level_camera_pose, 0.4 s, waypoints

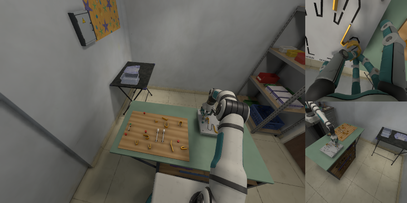R 472 793 642, 0 100 0, -71 0 70, 1, tips 0 -7 145, 89 -29 145, 6 7 147, -6 8 147, -89 -29 145. Base. Head 11 44. Camera 1713, 0 70 72, 100 0 0
R618698410500600500429500570001t500500500i500500500m500500500r500500500l500500500 B500500500 E500500

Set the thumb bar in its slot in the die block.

R618700410497600499429499571007t500518487m488483485r513485487
